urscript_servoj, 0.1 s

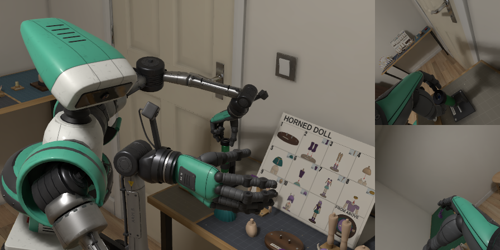R joints 48 35 31 135 23 -96 97, 453 -441 543, 97 24 -3, 24 -97 -5, 96, tips 15 -12 123, 21 106 124, 4 106 125, -13 107 122, -28 104 102. L joints 115 60 -111 85 81 -115 151, 482 448 171, 1 0 -100, 65 -76 1, 38, tips 15 -20 125, 24 -73 126, 7 -74 126, -10 -41 66, -22 -39 60. Torso joints 201. Base. Camera 319 -1278 1003, 2 91 -41, 100 -2 0
servoj([0.8462, 0.6089, 0.5433, 2.3627, 0.3929, -1.6823, 1.6855]) # right
rq_move(0) # right
set_thumb([0.015, -0.012, 0.123]) # right
set_index([0.021, 0.106, 0.124]) # right
set_middle([0.004, 0.106, 0.125]) # right
set_ring([-0.013, 0.107, 0.122]) # right
set_little([-0.028, 0.104, 0.102]) # right
servoj([1.9989, 1.0511, -1.9354, 1.4880, 1.4126, -2.0067, 2.6428]) # left
rq_move(153) # left
set_thumb([0.015, -0.020, 0.125]) # left
set_index([0.024, -0.073, 0.126]) # left
set_middle([0.007, -0.074, 0.126]) # left
set_ring([-0.010, -0.041, 0.066]) # left
set_little([-0.022, -0.039, 0.060]) # left
set_torso([0.201])
set_base([0.000, 0.000, 0.0000])

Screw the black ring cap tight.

servoj([2.0010, 1.0576, -1.9361, 1.5051, 1.4010, -2.0018, 2.6270]) # left
rq_move(177) # left
set_thumb([0.015, -0.025, 0.125]) # left
set_index([0.024, -0.067, 0.126]) # left
set_middle([0.007, -0.068, 0.126]) # left
set_little([-0.021, -0.039, 0.060]) # left
set_base([0.000, 0.000, -0.0002])
